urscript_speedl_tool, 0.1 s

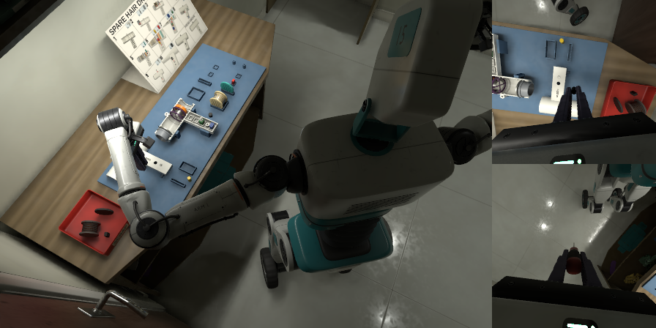R 597 801 713, 0 100 0, -100 0 1, 29. L -343 957 464, 0 100 1, -18 1 -98, 12. Base. Camera 1091, 0 90 44, 100 0 0

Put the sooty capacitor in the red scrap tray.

speedl(in_tool([0.000, 0.000, 0.000, 0.00, 0.00, 0.00]), a=5) # right
rq_move(255) # right
speedl(in_tool([-0.105, 0.235, 0.009, 0.00, -0.02, -0.31]), a=5) # left
rq_move(255) # left
set_base([0.000, 0.000, 0.00])
